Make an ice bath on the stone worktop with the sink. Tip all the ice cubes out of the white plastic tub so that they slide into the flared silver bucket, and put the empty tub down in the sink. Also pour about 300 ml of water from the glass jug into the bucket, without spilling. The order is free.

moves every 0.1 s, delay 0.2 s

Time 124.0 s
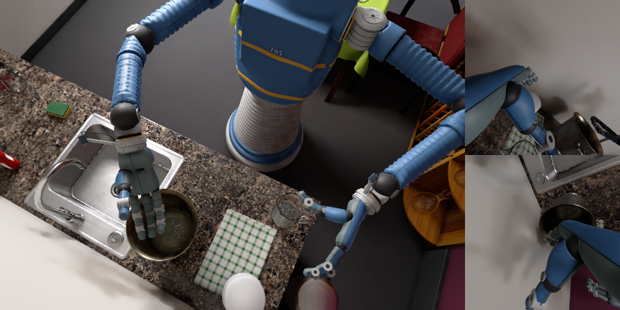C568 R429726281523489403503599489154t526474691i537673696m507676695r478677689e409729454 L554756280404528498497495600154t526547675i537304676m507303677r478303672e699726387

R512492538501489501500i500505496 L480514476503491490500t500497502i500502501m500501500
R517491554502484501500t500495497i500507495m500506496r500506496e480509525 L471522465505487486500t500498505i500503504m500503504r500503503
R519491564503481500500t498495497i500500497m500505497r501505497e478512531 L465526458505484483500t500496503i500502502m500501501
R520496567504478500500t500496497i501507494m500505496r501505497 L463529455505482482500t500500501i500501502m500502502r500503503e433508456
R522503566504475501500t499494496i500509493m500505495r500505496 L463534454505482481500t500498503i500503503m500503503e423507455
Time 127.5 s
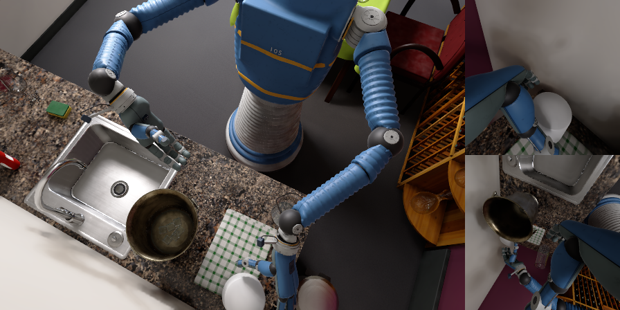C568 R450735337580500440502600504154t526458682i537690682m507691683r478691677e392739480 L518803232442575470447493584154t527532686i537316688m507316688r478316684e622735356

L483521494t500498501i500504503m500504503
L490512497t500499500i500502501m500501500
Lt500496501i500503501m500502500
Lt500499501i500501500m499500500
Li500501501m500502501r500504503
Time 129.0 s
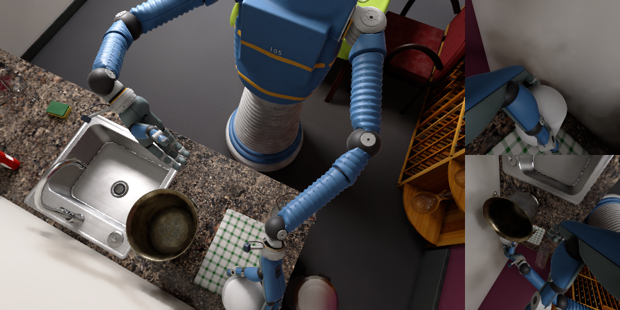C568 R450735337580500440503600503154t526458682i537690682m507691683r478691677e392739480 L511811229442575467446495584154t526521694i537329696m507330699r478332693e611740357

Lt500495502m500505500r500506500
Lm500505500r500506500
Lt500496501m500505500r500506500
Lt500499500i500503501m500501500r500497500
Lt500495502i500505502m500501501
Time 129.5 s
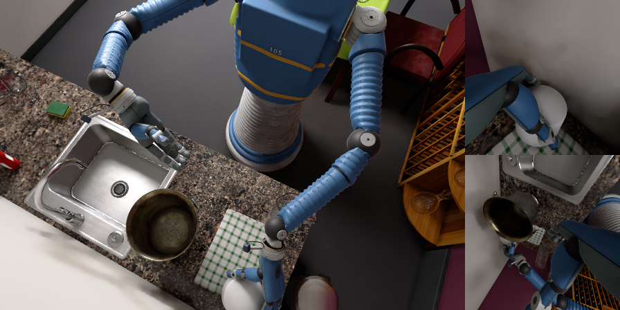C568 R450735337580500440503600503154t526458682i537690682m507691683r478691677e392739480 L511812229442575467446495584154t526517696i537327695m507336699r478341693e611740357

Lt500491503i500507503m500503501
Lt500490503i500506502
Lt500487503i500509503m500509500r500502501
Li500509504
hold
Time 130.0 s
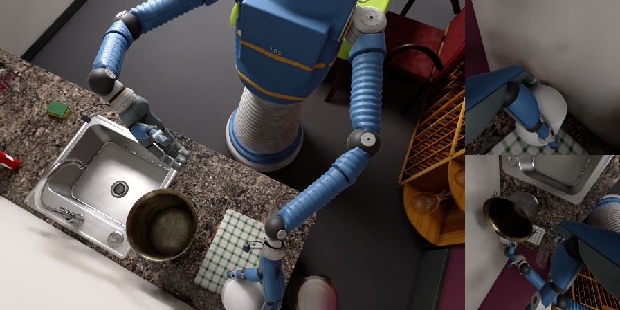C568 R450735337580500440503600503154t526458682i537690682m507691683r478691677e392739480 L511811229442575467446495584154t526515697i537331697m507335700r478337694e611740357

L501499503
hold
hold
L502492504e491505502
L503484506
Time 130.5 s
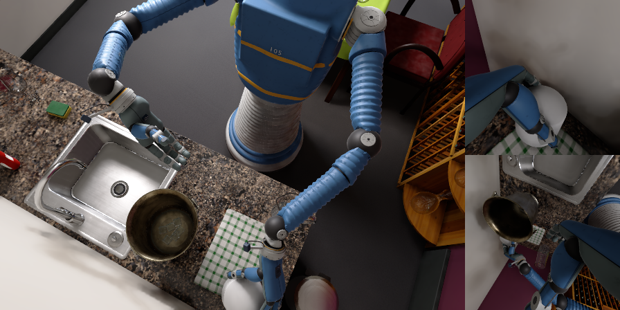C568 R450735337580500440503600503154t526458682i537690682m507691683r478691677e392739480 L511811229442575467446496584154t526514697i538330697m507337699r478339694e611740357

L504474508
L505466509
L505464509
L505467508
L504477506
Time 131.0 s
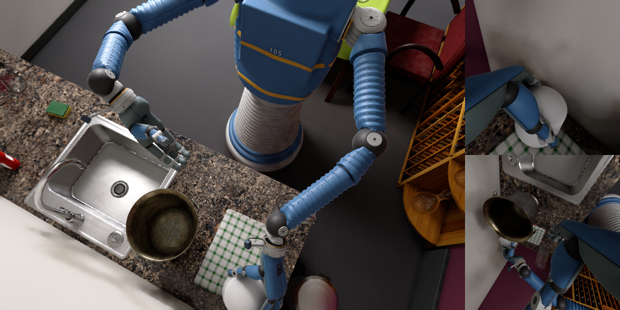C568 R450735337580500440503600503154t526458682i537690682m507691683r478691677e392739480 L512803231442574466445496584154t526514697i538330697m506338699r478339694e616736356

L503486503
hold
hold
hold
hold
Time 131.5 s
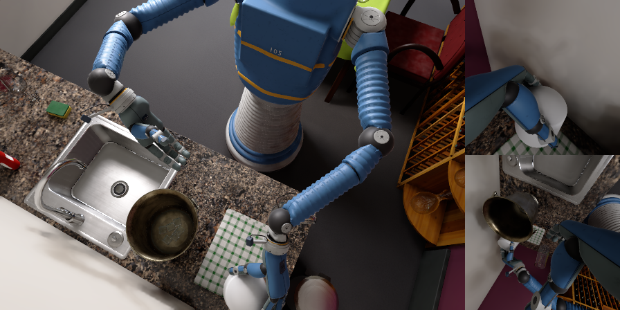C568 R450735337580500440503600504154t526458682i537690682m507691683r478691677e392739480 L513798232442575467446495584154t526514697i538330697m506338699r478339694e618733356

hold
hold
Lt500489503i498509503m501506501
L502497502
hold
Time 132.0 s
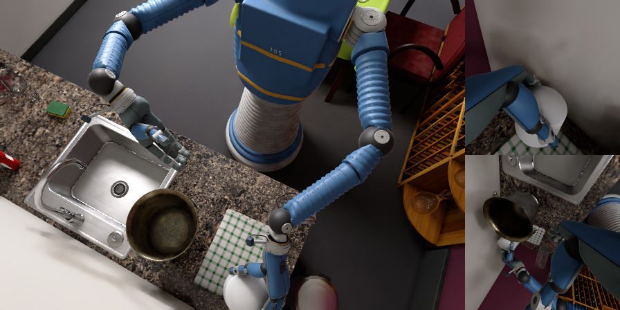C568 R450735337580500440503600503154t526458682i537690682m507691683r478691677e392739480 L513798232442575467446495584154t526515697i537330697m506338699r478339694e619733356

hold
hold
hold
L499488508499500503500
L498478515498501506500
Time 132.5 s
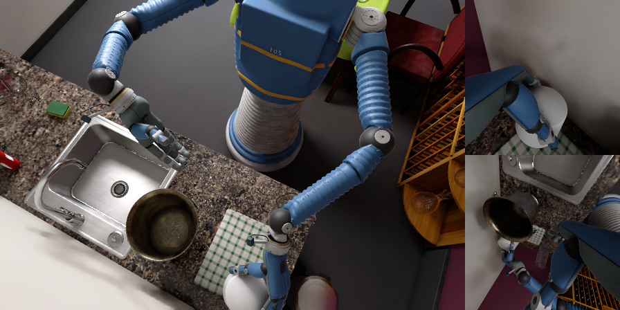C568 R450735337580500440503600503154t526458682i537690682m507691683r478691677e392739480 L513798232442575467446495584154t526517696i537330697m507339700r478339694e619733356

L496466523498502510500e519499499
L496458528498503512500e525500500
L495454531498503513500
L494452531498504514500
L493453532498504514500
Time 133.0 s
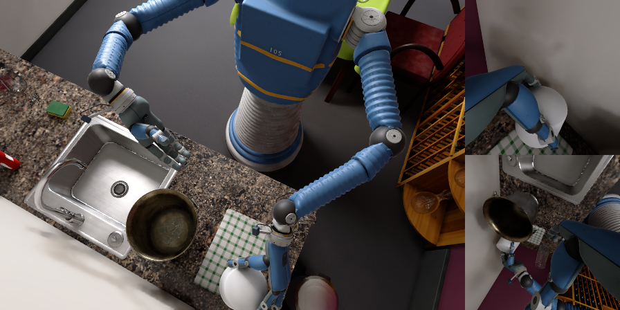C568 R450734337580500440503600503154t526458682i537690682m507691683r478691677e392739480 L511785240433566465448492585154t526517696i537330697m507339700r478339694e630732356

L493453532498504514500
L493452532498504514500
L493451532498504514500e519501503
L492452532498505515500
L492453532498505515500
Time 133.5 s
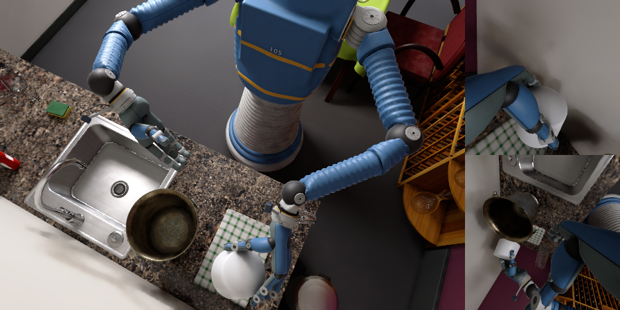C568 R450735337580500440503600503154t526458682i537690682m507691683r478691677e392739480 L508766252421551465453487587154t526517696i537330697m507339700r478339694e642729357

L492454533497505516500
L492455535497504516500
L492462537497504517500
L491470538496505519500e512523505
L491480539496505520500e511532506
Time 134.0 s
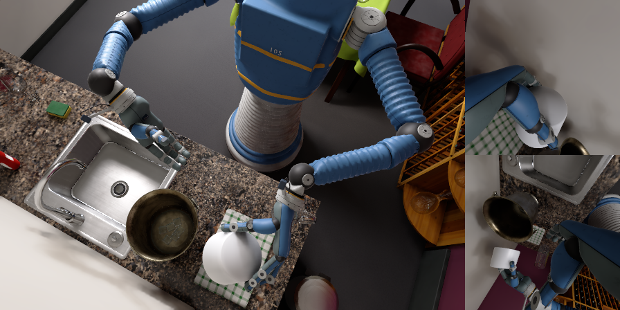C568 R450735337580500440503600503154t526458682i537690682m507691683r478691677e392739480 L504748265411532467460481590154t526517696i537330697m507339700r478339694e651731359

L491488538496505521500e508540507
L491492538496505521500e506543508
L491495538496505521500e503546509
L491495538496505521500e499548510
L491496538496505521500e496550511
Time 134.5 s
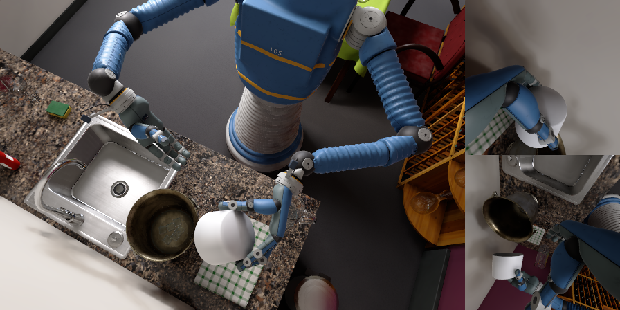C568 R450735337580500440503600504154t526458682i537690682m507691683r478691677e392739480 L499741279405506471470478593154t526517696i537330697m507339700r478339694e656744363

L490496538496505521500t501486504i500508503m501504500e493554513
L490496538496505521500
L490496538496504521500
L490496538495504521500
L490496538495504521500
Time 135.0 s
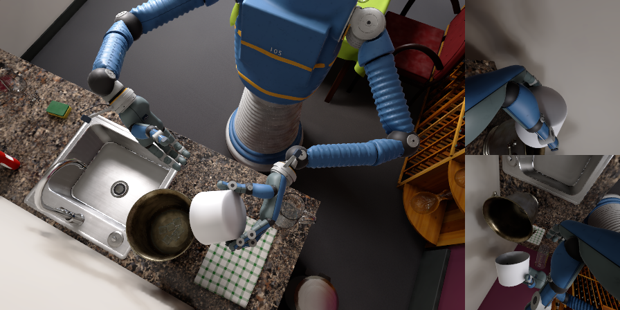C568 R450735337580500440503600504154t526458682i537690682m507691683r478691677e392739480 L495739294405479477482477596154t526518696i537329697m507338700r478339694e655763368

L490496538496504521500
L490496537496504521500
L490497537496504521500e469555526
L490497536496504521500e468547524
L490497536496504520500
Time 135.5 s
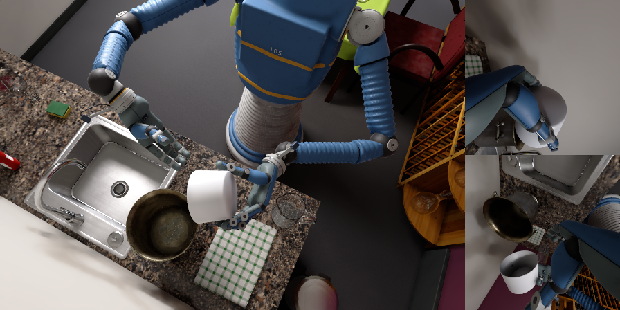C568 R450735337580500440503600504154t526458682i537690682m507691683r478691677e392739480 L491736309413454484493480598154t526518696i537329697m507338700r478339694e647784376

L491496532497503518500
L492497527498502514500
L496497517499501510500
hold
L501498504
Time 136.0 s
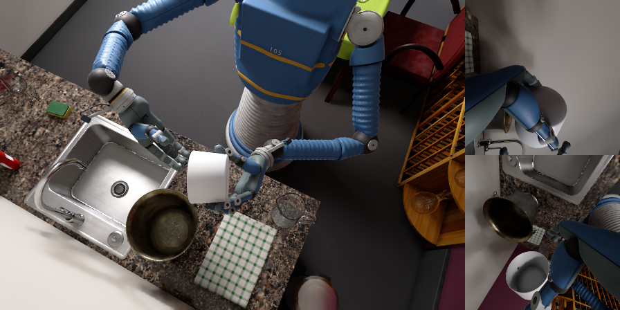C568 R450735337580500440503600503154t526458682i537690682m507691683r478691677e392739479 L488734320424435490501484599154t526518696i537329697m507338700r478339694e637797384

hold
hold
hold
hold
hold
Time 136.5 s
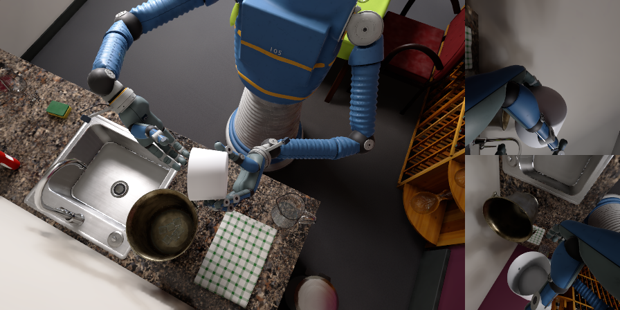C568 R450735337580500440503600503154t526458682i537690682m507691683r478691677e392739480 L488734321426434490501484599154t526518696i537329697m507338700r478339694e636798385

hold
L502499500
hold
Lt502484504i498508503
hold
